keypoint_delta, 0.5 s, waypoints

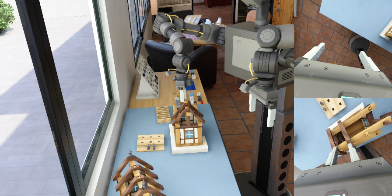R 133 674 1404, 0 100 0, 34 0 94, 34. L 369 545 930, 0 100 1, -19 -1 98, 110. Base. Camera 978, -4 42 91, 100 10 0

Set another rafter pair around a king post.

R499501502500500500500500500 L497500502501499500501499500 B500500387
